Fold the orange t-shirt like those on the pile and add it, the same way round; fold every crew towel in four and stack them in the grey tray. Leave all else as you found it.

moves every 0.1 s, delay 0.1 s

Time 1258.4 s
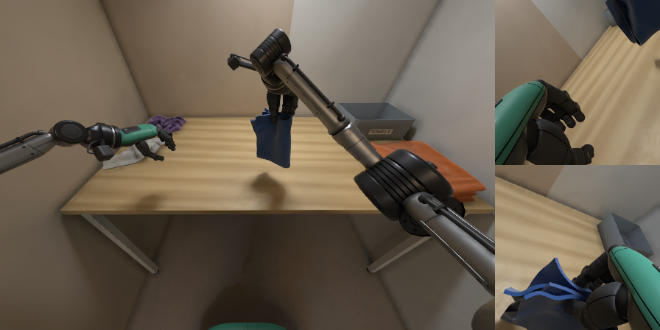C541 R524559374504600507551492586004t515536625i521555627m502554626r488548621l472549610e564553297 L435583356524593529441537429030t515476624i521430625m504430625r487430621l472428609e377546248 E500534

R518496502499504501500e514493499
R516498501499503500500
R514498501500503500500
R511498500500502500500
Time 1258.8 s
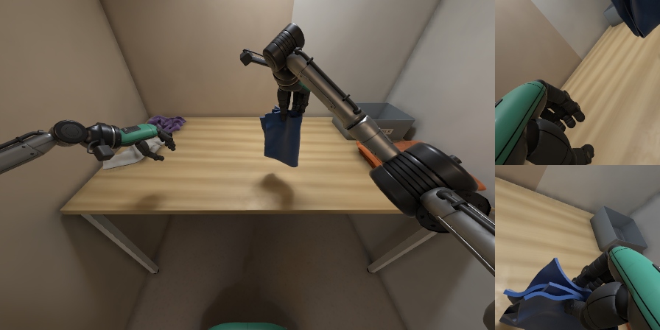C541 R531558375504600506554493584004t515536625i521555627m502554626r488548621l472549610e569550296 L435583356524593529441537429030t515476624i521430625m504430625r487430621l472428609e377546248 E500534

R509498500500502500500
R506499500
R503499500
R501499500
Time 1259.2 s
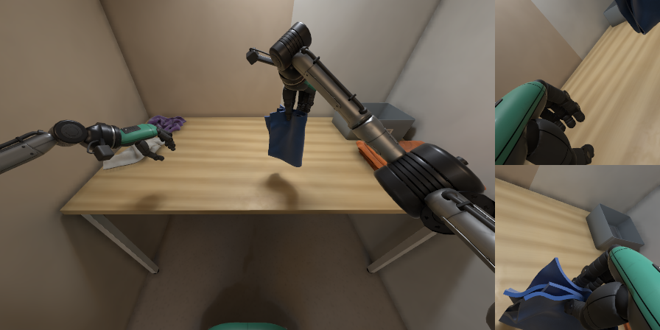C541 R535558375504600506556493582004t515536625i521555627m502555626r488548621l472549610e571550296 L435582356524593529441537429030t515476624i521430625m504430625r487430621l472428609e377546248 E500534

hold
hold
hold
hold
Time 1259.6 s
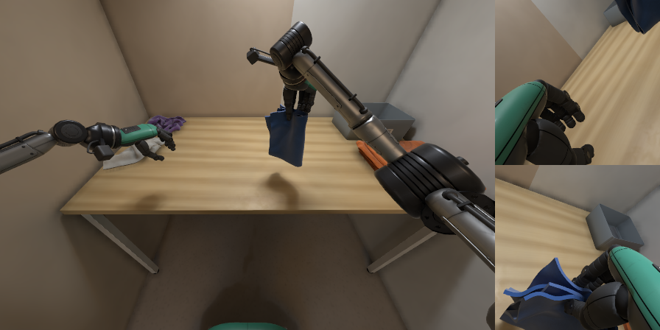C541 R535557375504600506556493582004t515536625i521555627m502555626r488548621l472549610e571550296 L435583356524593529441537429030t515476624i521430625m504430625r487430621l472428609e377546248 E500534

hold
hold
hold
hold
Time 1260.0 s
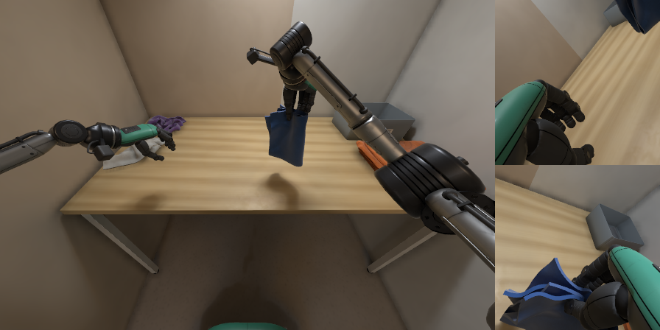C541 R535557375504600506556493582004t515536625i521555627m502555626r488548621l472549610e571550296 L435583356524593529441537429030t515476624i521430625m504430625r487430621l472428609e377546248 E500534

hold
hold
hold
hold
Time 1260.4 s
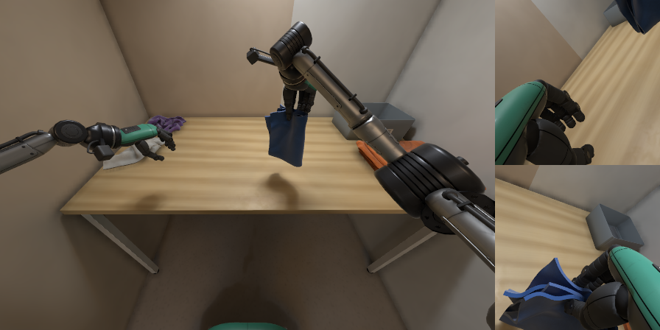C541 R535557375504600506556493582004t515536625i521555627m502555626r488548621l472549610e571550296 L435583356524593529441537429030t515476624i521430625m504430625r487430621l472428609e377546248 E500534

hold
hold
B502495502
B505488506
B509479511
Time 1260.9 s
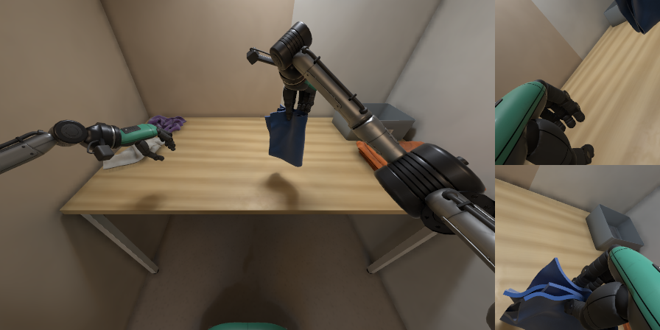C541 R535557375504600506556493582004t515536625i521555627m502555626r488548621l472549610e572550296 L435583356524593529441538429030t515476624i521430625m504430625r487430621l472428609e378546249 E500534

B513471515
B517464519
B519458522
B522451525
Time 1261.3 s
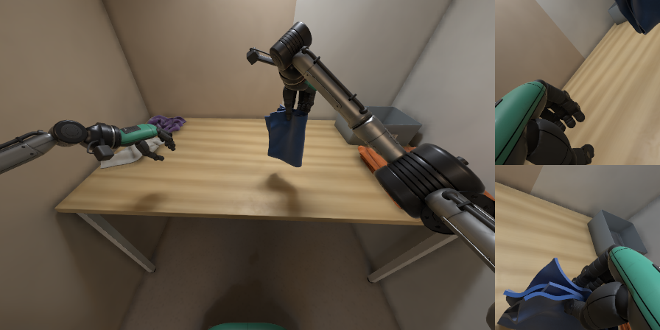C541 R535557375504600506556493582004t515536625i521555627m502554626r488548621l472549610e570550295 L435582356524593529441537429030t515476624i521430625m504430625r487430621l472428609e375546249 E500534

B525445528
B527441531
B529438532
B531435534
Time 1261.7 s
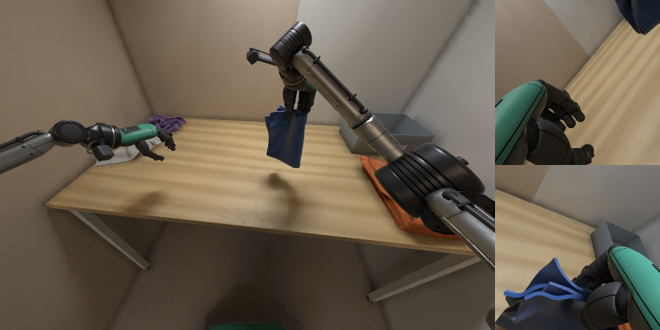C541 R535557375504600506556493582004t515536625i521555627m502554626r488548621l472549610e569550294 L435582356524593529441537429030t515476624i521430625m504430625r487430621l472428609e374546249 E500534

B532433535
B531432535
B531432535
B531433535
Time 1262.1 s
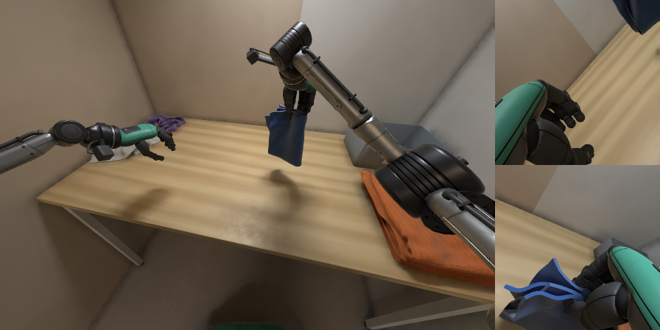C541 R535557375504600506557493582004t516536625i521555627m502554626r488548621l472549610e569550294 L435583356524593529441537429030t515476624i521430625m504430625r487430621l472428609e374546248 E500534

B530435534
B528439531
R499500500 B527443529
B524448527
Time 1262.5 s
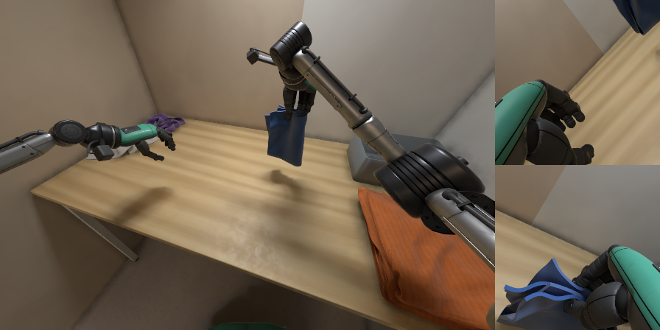C541 R535558375504600506557493582004t516536625i521555627m502554626r488548621l472549610e569550294 L435582356524593529440537429030t515476624i521430625m504430625r487430621l472428609e374546248 E500534

B521453525
B518460521
B515467517
B511475513
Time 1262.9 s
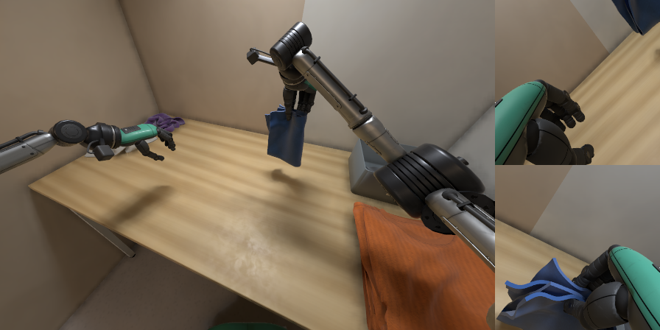C541 R535558375504600506557493582004t516536625i521555627m502554626r488547621l472549610e570550295 L434582356524593529440537429030t515476624i521430625m504430625r487430621l472428609e375546248 E500534

L498500499 B508482509
B504491504
hold
hold
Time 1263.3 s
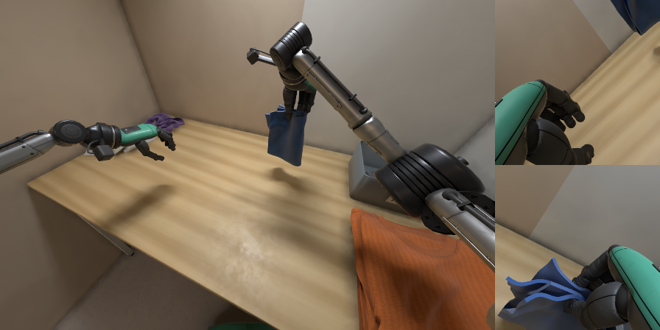C542 R535558375504600506557493582004t516536625i521555627m502554626r488547621l472549610e571550296 L435582356524593529440537429030t515476624i521430625m504430625r487430621l472428609e376546248 E500534

hold
hold
hold
hold
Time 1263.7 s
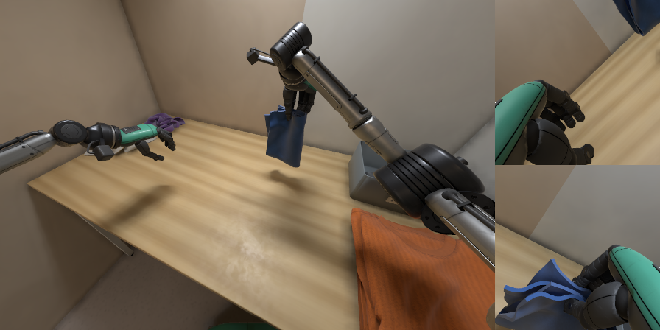C541 R535557375504600506557493582004t516536625i521555627m502554626r488547621l472549610e572550296 L435583356524593529441537429030t515476624i521430625m504430625r487430621l472428609e377546249 E500534

hold
E491500
E468500
E435501
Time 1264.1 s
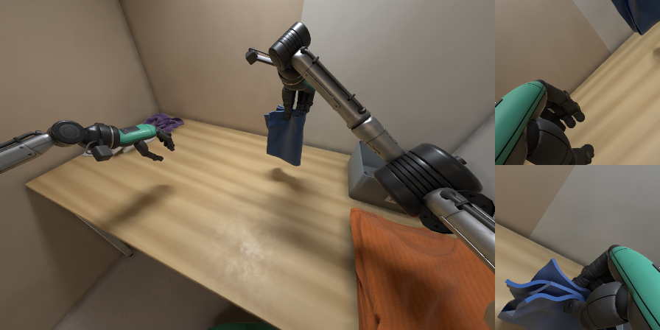C541 R533557375504600506555493583004t516536625i521555627m502554626r488547621l472549610e571550297 L433583355523593529442537428030t515476624i521430625m504430625r487430621l472428609e377546247 E499534

E402502
E379503
E374504
E388503
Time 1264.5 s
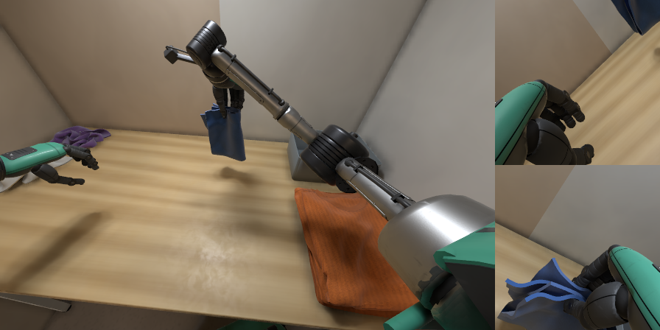C541 R485557378502600507527493596004t516536625i521555627m502554626r488547621l472549610e545550315 L396582328513593535467537413030t515476624i521430625m504430625r487430621l472428609e377546207 E481535

E420502
hold
hold
hold
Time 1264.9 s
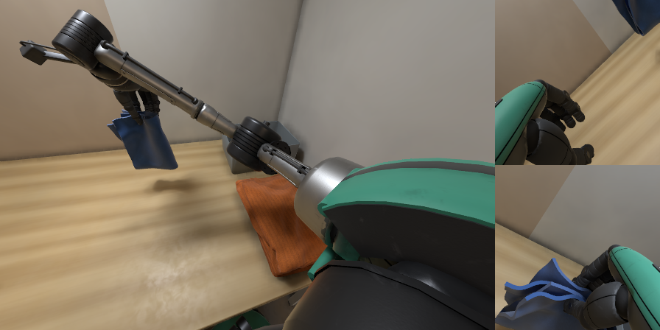C540 R427558360499600507487493599004t516536625i521555627m502554626r488547621l472549610e507550325 L365583279498593537504537407030t515476624i521430625m504430625r487430621l472428609e395546160 E458535

hold
hold
hold
hold
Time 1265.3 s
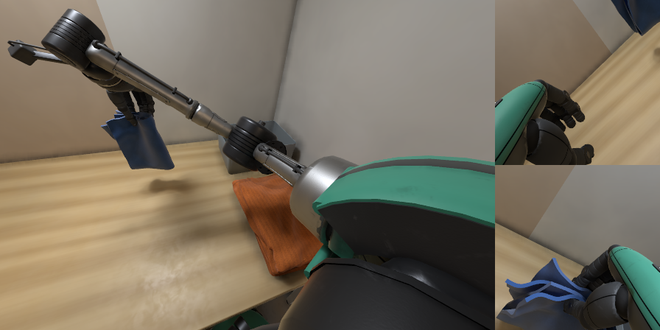C540 R426558359499600507486493599004t516536625i521555627m502554626r488547621l472549610e506550326 L365583277498593537505537407030t515476624i521430625m504430625r487430621l472428609e396546159 E457535

hold
hold
hold
hold
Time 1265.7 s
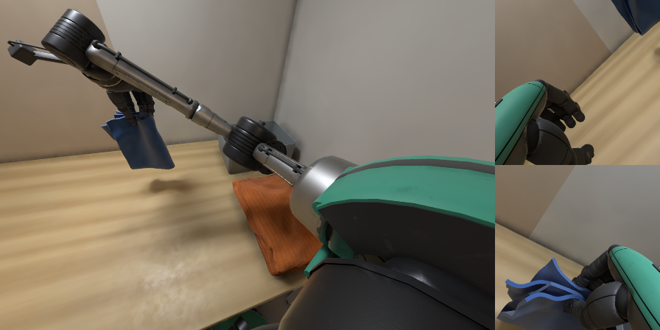C540 R426558359499600507486493599004t516536625i521555627m502554626r488547621l472549610e506550326 L365583277498593537505537407030t515476624i521430625m504430625r487430621l472428609e396546159 E457535

hold
hold
hold
hold
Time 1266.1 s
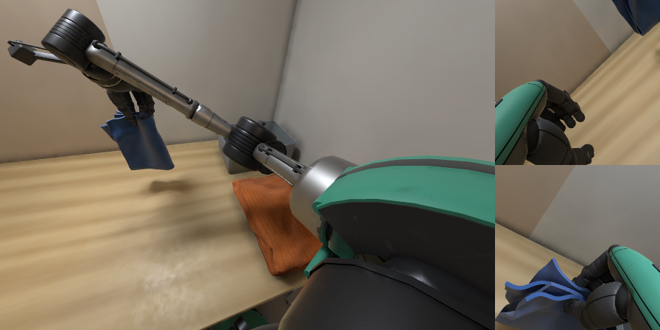C540 R426558359499600507486493599004t516536625i521555627m502554626r488547621l472549610e506550326 L365583277498593537505537407030t515476624i521430625m504430625r487430621l472428609e396546159 E457535

hold
hold
hold
hold
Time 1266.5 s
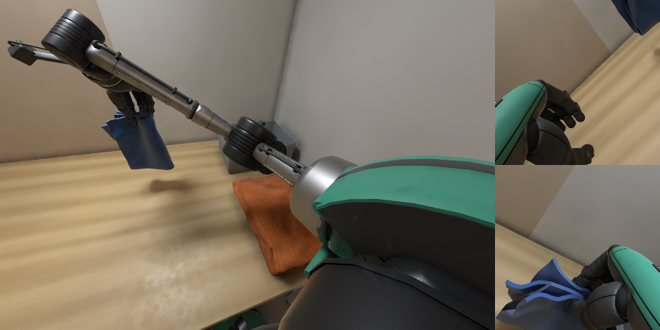C540 R426558359499600507486493599004t516536625i521555627m502554626r488547621l472549610e506550326 L365583277498593537505537407030t515476624i521430625m504430625r487430621l472428609e396546159 E457535

hold
hold
hold
hold
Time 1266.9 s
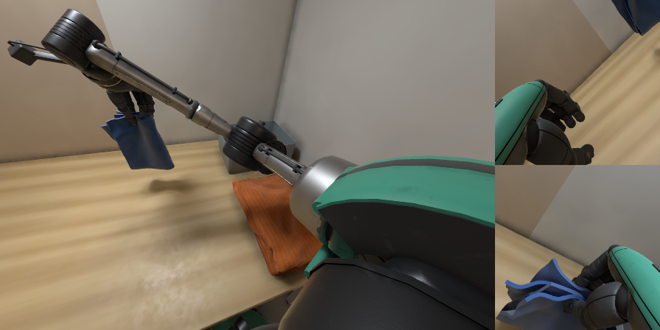C540 R426558359499600507486493599004t516536625i521555627m502554626r488547621l472549610e506550326 L365583277498593537505537407030t515476624i521430625m504430625r487430621l472428609e396546159 E457535

hold
hold
hold
hold
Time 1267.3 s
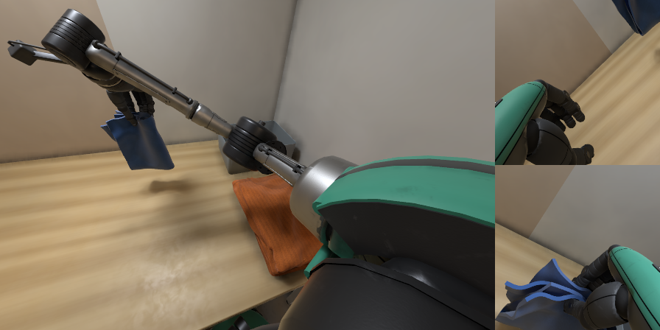C540 R426558359499600507486493599004t516536625i521555627m502554626r488547621l472549610e506550326 L365583277498593537505537407030t515476624i521430625m504430625r487430621l472428609e396546159 E457535

hold
hold
R501499500
R502498501500501500500
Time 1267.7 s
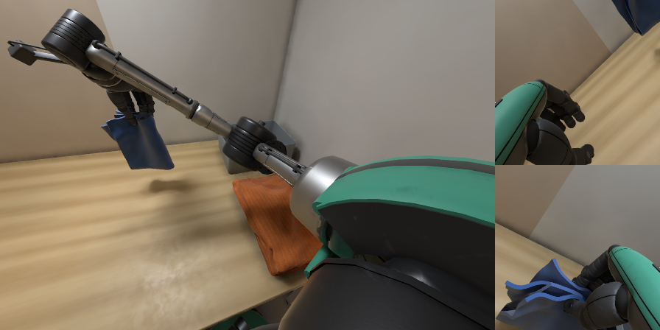C540 R426558359499600507486493599004t516536625i521555627m502554626r488547621l472549610e506550326 L365583277498593537505537407030t515476624i521430625m504430625r487430621l472428609e396546159 E457535

R504497503500503500500
R506496505499504501500
R509494507499505501500
R511493509499507501500
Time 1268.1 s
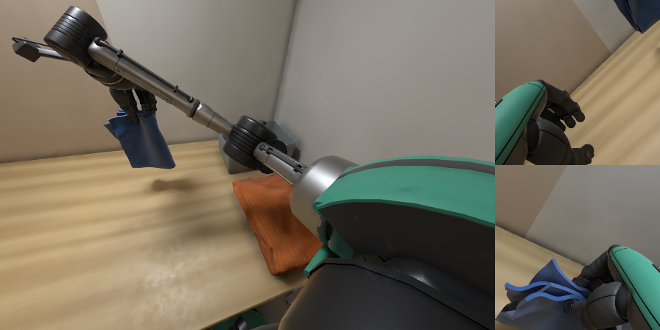C540 R427557360498600507490493599004t516536625i521555627m502554626r488547621l472549610e506550326 L365583277498593537505537407030t515476624i521430625m504430625r487430621l472428609e396546159 E457535

R514492512499508501500
R515491513499510501500
R518490514498511501500
R519489515498512501500
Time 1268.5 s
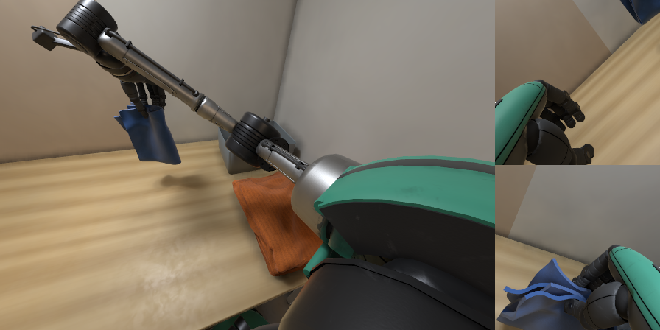C540 R433553365498600506502494600004t516536625i521555627m502554626r488548621l472549610e508548327 L365583277498593537505537407030t515476624i521430625m504430625r487430621l472428609e396546159 E457535

R522489518498514501500e512483508
R524488520498515501500e519471512
R527488521498516502500e523469512
R528488521498516502500e521471509
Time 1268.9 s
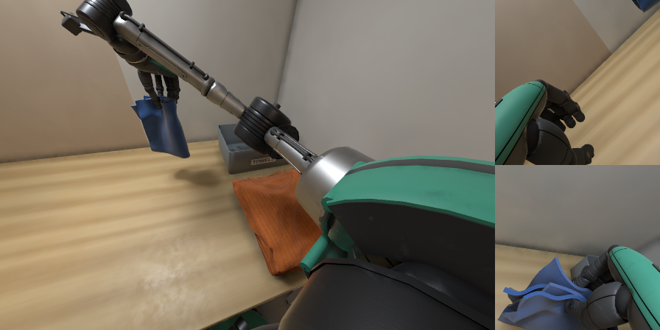C540 R441550372497600504519497598004t515536625i521555627m502555626r488548621l472549610e512541330 L365583277498593537505537407030t515476624i521430625m504430625r487430621l472428609e396546159 E457535

R528489521498516502500e518475506
R528489521499516502500e517478504
R528490520499516502500e514479503
R528491521499516502500e512481502
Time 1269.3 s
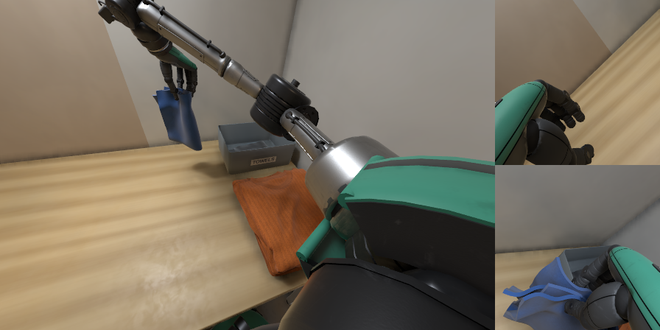C540 R453545381494600503543500590004t515536625i521555627m502555626r488548621l472549610e520531333 L365583277498593537505537407030t515476624i521430625m504430625r487430621l472428609e396546159 E457535

R528491521499516502500e509482501
R528491521500517502500e508485500
R528491520500517502500e507486499
R530493520500516502500e507488500
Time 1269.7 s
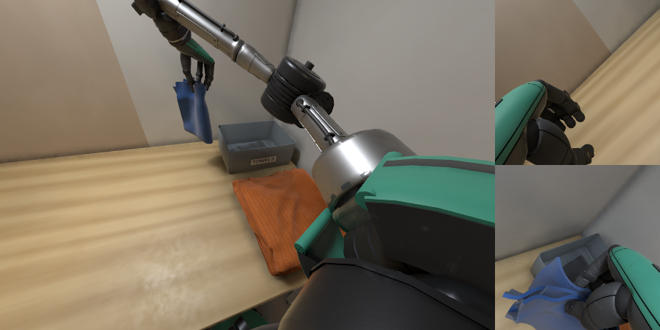C540 R463542389492600503561502579004t514536625i521555627m502555627r488548621l472549610e524523333 L365583277498593537505537407030t515476624i521430625m504430625r487430621l472428609e396546159 E457535

R530494519500516503500e509488500
R530496518500516502500e508490499
R531498517500514501500e509494500
R532500516500512500500e510498501
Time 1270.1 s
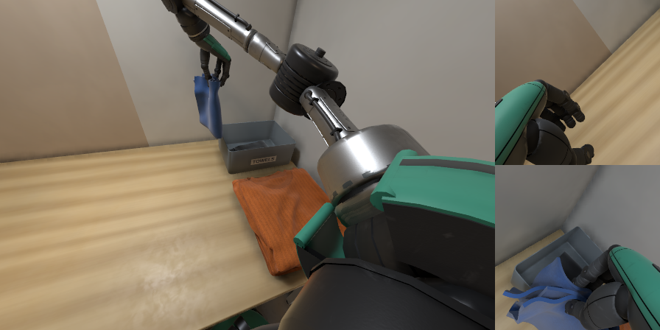C540 R477540398490599505579505561004t514536625i521555627m502555627r488548621l472549610e527519333 L365583277498593537505537407030t515476624i521430625m504430625r487430621l472428609e396546159 E457535

R532502516500510500500e511501502
R532502516501510499500e510501502
R532503516501510499500e509501502
R532503515500510499500
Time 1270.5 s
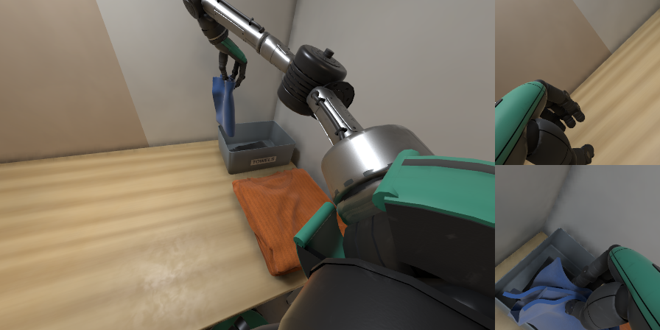C540 R490541405491599507587504549004t514536625i521555627m502555627r488548621l472549610e531519334 L365583277498593537505537407030t515476624i521430625m504430625r487430621l472428609e396546159 E457535

R533504514500510500500
R532504514501510499500
R532505514501508499500
R531507513501506498500
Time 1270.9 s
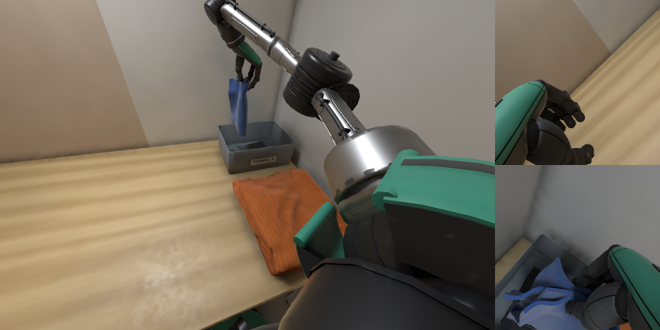C540 R502542410493599509592504538004t513536625i521555627m502555627r488549621l472549610e535519335 L365583277498593537505537407030t515476624i521430625m504430625r487430621l472428609e396546159 E457535

R530509511501505498500
R528511511502504497500
R526512510502503497500
R524513508502502497500
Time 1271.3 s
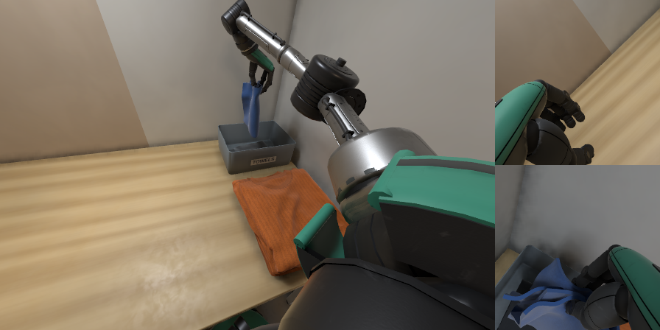C540 R515547416497599511595499531004t513536625i521555627m501555627r488549621l472549610e539522336 L365583277498593537505537407030t515476624i521430625m504430625r487430621l472428609e396546159 E457535

R521513507501502498500
R519512506501502499500
R516510505501502499500
R513509504
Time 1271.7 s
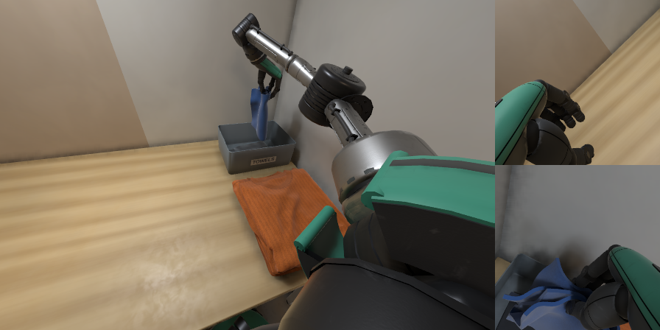C540 R524552419500599512596497528004t513536625i521555627m501555627r488549621l472549610e544525336 L365583277498593537505537407030t515476624i521430625m504430625r487430621l472428609e396546159 E457535

R510507503501501499500
R508505502501501499500
R506503501500501499500
R504502501
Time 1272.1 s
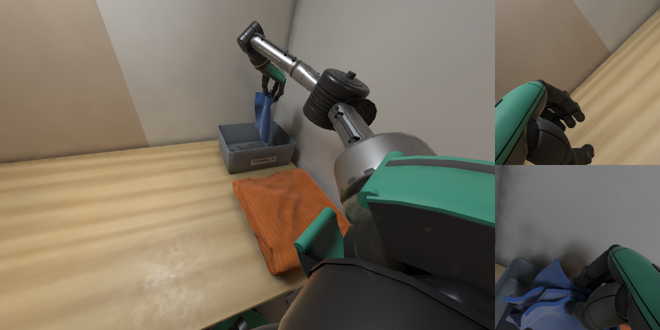C540 R528555421501599514596495527004t513536625i521555627m501555627r488549621l472549610e547526336 L365583277498593537505537407030t515476624i521430625m504430625r487430621l472428609e396546159 E457535

hold
hold
hold
hold
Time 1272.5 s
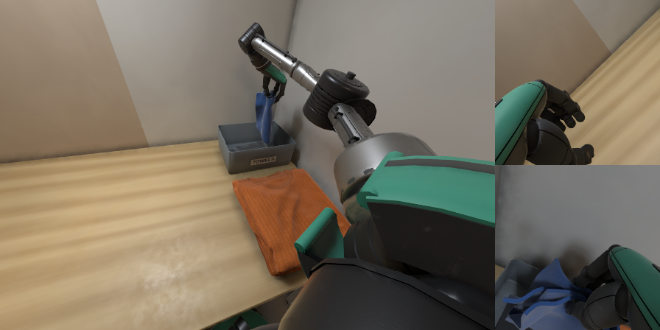C540 R529555421502599513596495527004t513536625i521555627m501555627r488549621l472549610e547527336 L365583277498593537505537407030t515476624i521430625m504430625r487430621l472428609e396546159 E457535

hold
hold
hold
hold
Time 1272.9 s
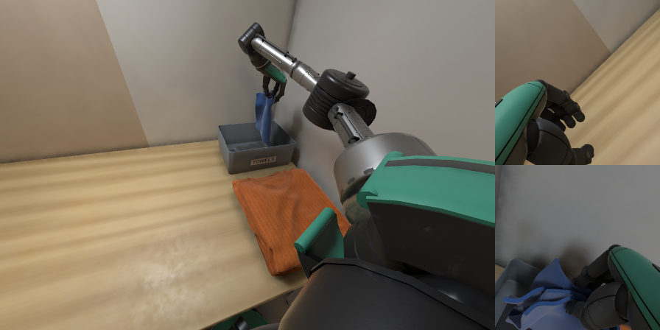C540 R528555421502599513596495527004t513536625i521555627m501555627r488549621l472549610e547527336 L365583277498593537505537407030t515476624i521430625m504430625r487430621l472428609e396546159 E457535

hold
hold
hold
hold
hold
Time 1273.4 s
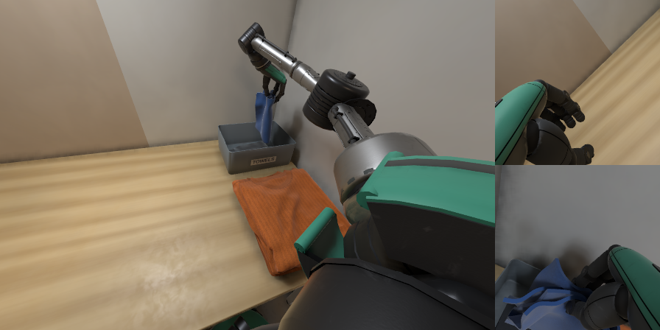C540 R528555421502599513596495527004t513536625i521555627m501555627r488549621l472549610e547527336 L365583277498593537505537407030t515476624i521430625m504430625r487430621l472428609e396546159 E457535

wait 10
R501500500
hold
R502500500
R502501500e503497499
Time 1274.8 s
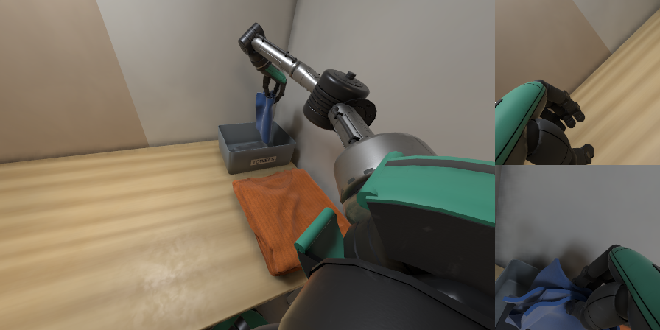C540 R529555421502599513596495527004t513536625i521555627m501555627r488549621l472549610e547527336 L365583277498593537505537407030t515476624i521430625m504430625r487430621l472428609e396546159 E457535

R503501501
R503501501501501499500
R504502501
R505503501500501499500
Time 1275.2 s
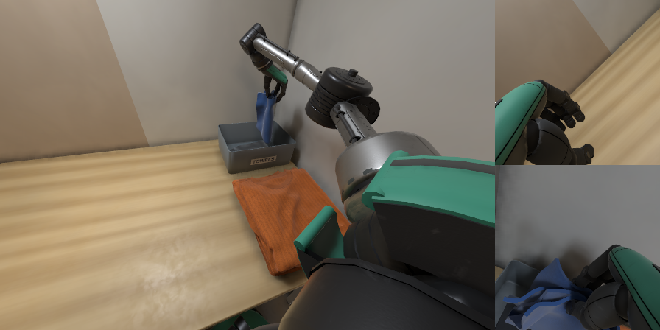C540 R530556421502599513596495527004t513536625i521555627m501555627r488549621l472549610e548526336 L365583277498593537505537407030t515476624i521430625m504430625r487430621l472428609e396546159 E457535

R506503502500501499500
R506504502
R506505502500501499500
R507505502501501498500
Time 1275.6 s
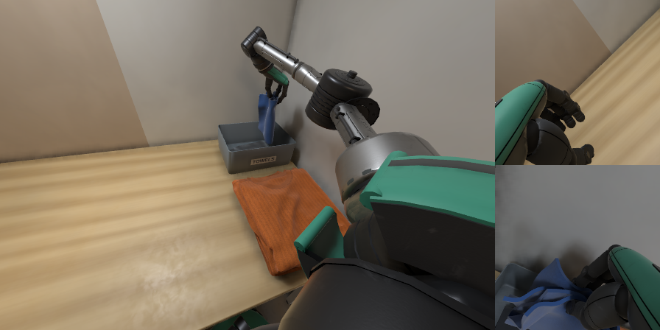C540 R532557422504599514596493525004t513536625i521555627m501556627r488549621l472549610e549526336 L365583277498593537505537407030t515476624i521430625m504430625r487430621l472428609e396546159 E457535

R508506503
R508507503501501498500
R508508503
R508508503500501498500
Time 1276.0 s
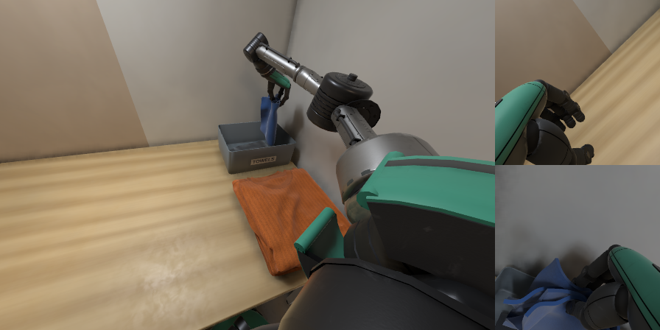C540 R535560423506599515597490524004t513536625i521555627m501556627r488549621l472549610e550528336 L365583277498593537505537407030t515476624i521430625m504430625r487430621l472428609e396546159 E457535

R509509503500501498500
R508510502501501498500
R508510502501501498500
R508511502501501498500
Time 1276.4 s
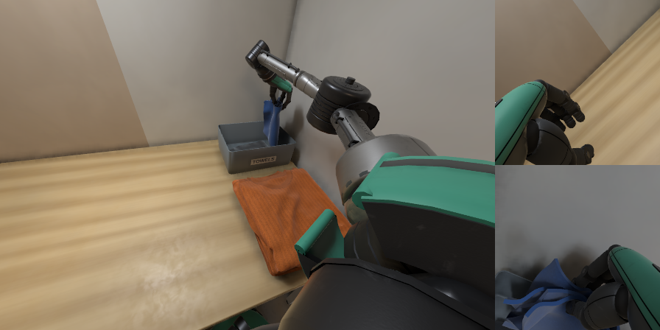C540 R538563424509599514597488523004t513536625i521555627m501556627r488549621l472549610e550529336 L365583277498593537505537407030t515476624i521430625m504430625r487430621l472428609e396546159 E457535

R509512503500501498500
R508512503501501498500
R507512503
R506513502501500498500
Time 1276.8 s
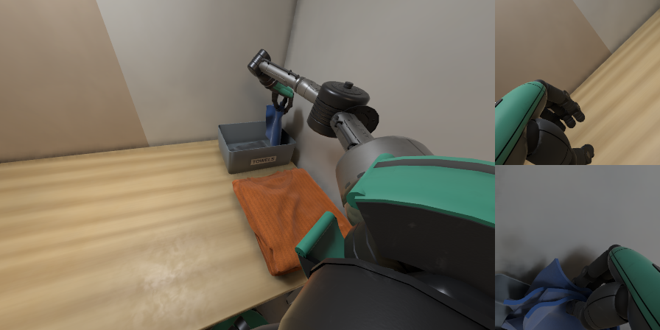C540 R542569426512598515596485522004t513536624i521555627m501556627r488549621l472549610e551532337 L365583277498593537505537407030t515476624i521430625m504430625r487430621l472428609e396546159 E457535

R504514501500500498500
R502515500500500498500
R499513499
R497511498501501499500
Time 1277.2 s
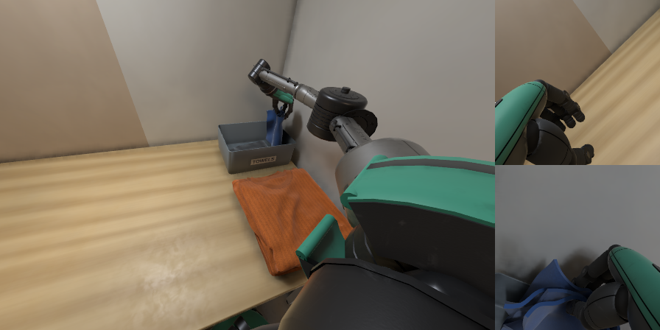C540 R544575426514598516596482522004t513536624i521555627m501556627r488549621l472549610e551534337 L365583277498593537505537407030t515476624i521430625m504430625r487430621l472428609e396546159 E457535

R492507497
R488504496500500499500
R485503495
R485503495
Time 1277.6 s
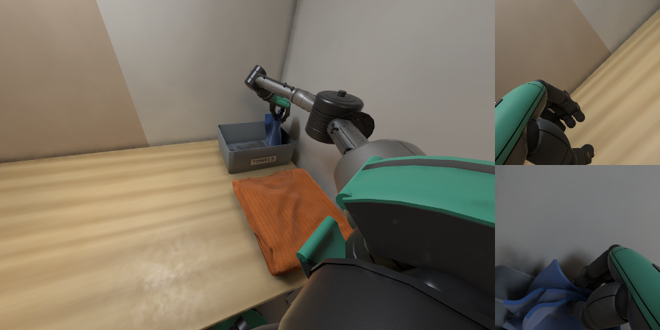C540 R541578425516597517596481521004t513536624i521555627m501556627r488549621l472549610e550536337 L365583277498593537505537407030t515476624i521430625m504430625r487430621l472428609e396546159 E457535

R485504495
R486505495499499500500
R487506495
R487506495499499500500
